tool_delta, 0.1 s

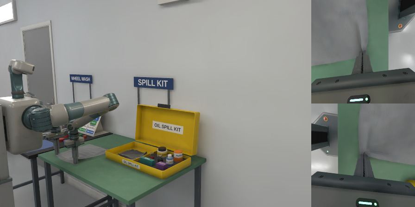R -568 684 1715, 0 100 0, 67 0 74, 1. L -766 680 1894, 1 100 0, -67 1 -74, 2. Base. Camera 697, 0 16 99, 100 1 0

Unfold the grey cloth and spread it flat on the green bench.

R499500503500500500499 L499501504499500500498 B500500500
